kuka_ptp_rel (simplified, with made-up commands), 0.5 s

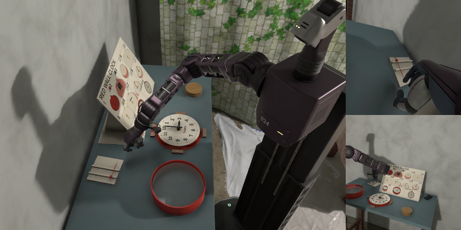R joints -8 64 -15 96 45 -37 32, 425 -394 87, 0 7 -100, 99 -16 -1, 10, tips 15 23 91, 14 55 92, 5 36 62, -8 34 56, -18 32 50. Torso joints 888. Base. Camera 756 319 1092, -42 -56 -72, -81 59 1

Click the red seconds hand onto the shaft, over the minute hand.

PTP_REL {A1 27.74, A2 -27.21, A3 -3.55, A4 -25.38, A5 -32.21, A6 -20.37, A7 20.35}
